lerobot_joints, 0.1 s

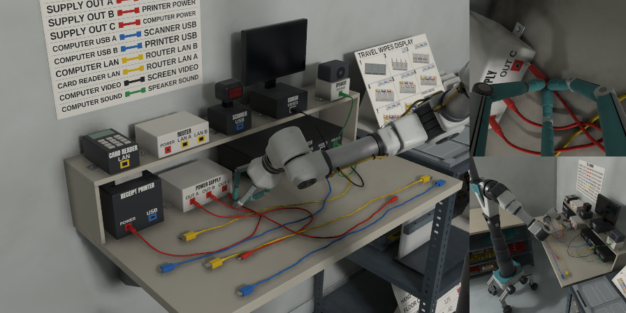R joints 21 49 -51 104 7 -70 -98, 612 -384 863, 57 -30 -77, -68 36 -64, 3, tips 0 -11 200, 6 2 199, -6 3 200. Torso joints 483. Base. Camera 107 860 1621, 35 -84 -42, -93 -38 -1
{"j1.pos": 21.2, "j2.pos": 49.5, "j3.pos": -51.0, "j4.pos": 103.6, "j5.pos": 7.2, "j6.pos": -70.2, "j7.pos": -98.5, "grip.pos": 2, "thumb_x.pos": 0.0, "thumb_y.pos": -10.9, "thumb_z.pos": 199.6, "index_x.pos": 6.1, "index_y.pos": 2.4, "index_z.pos": 199.3, "middle_x.pos": -5.8, "middle_y.pos": 3.0, "middle_z.pos": 199.5, "t1.pos": 483.0, "forward.pos": 0.0, "left.pos": 0.0, "turn_left.pos": 0.0}

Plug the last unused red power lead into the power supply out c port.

{"j1.pos": 21.2, "j2.pos": 49.4, "j3.pos": -51.0, "j4.pos": 103.5, "j5.pos": 7.2, "j6.pos": -70.1, "j7.pos": -98.5, "grip.pos": 2, "thumb_x.pos": 0.0, "thumb_y.pos": -10.5, "thumb_z.pos": 200.2, "index_x.pos": 5.2, "index_y.pos": 2.8, "index_z.pos": 200.0, "middle_x.pos": -5.4, "middle_y.pos": 3.7, "middle_z.pos": 199.6, "t1.pos": 483.0, "forward.pos": 0.0, "left.pos": 0.1, "turn_left.pos": 0.0}
